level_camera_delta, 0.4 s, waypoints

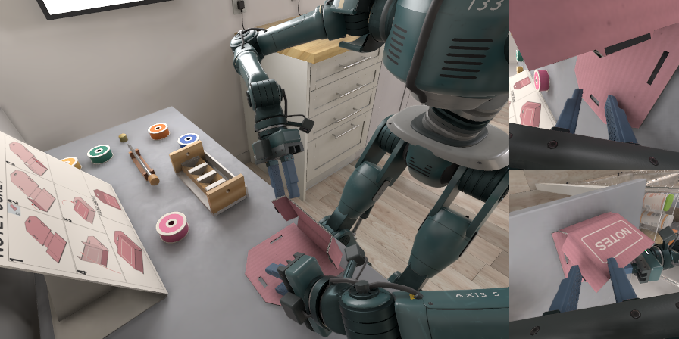R 30 404 418, 15 73 -66, 56 -62 -55, 36. L 1 483 275, -50 61 61, 38 79 -48, 32. Camera 1293, -5 63 78, 100 9 0

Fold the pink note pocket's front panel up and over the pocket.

R489493492507501488500 L500508500500500499501
